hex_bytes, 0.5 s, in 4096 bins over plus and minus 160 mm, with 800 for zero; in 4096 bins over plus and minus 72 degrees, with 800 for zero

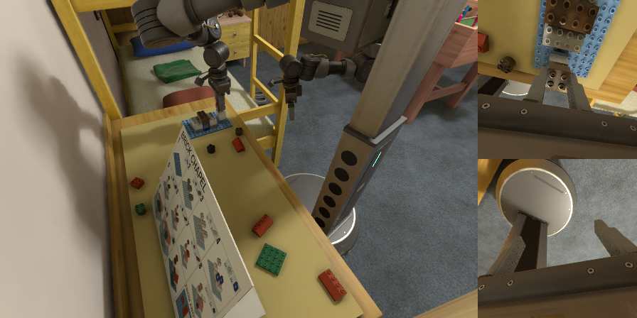R 234 644 930, 18 98 0, 14 -3 99, 110. L -84 567 857, 0 100 0, -43 0 90, 30. Base. Camera 665, -1 72 69, 100 1 0

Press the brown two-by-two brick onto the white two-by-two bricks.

8008008008008008000008007F68338008007F2FFF800800800
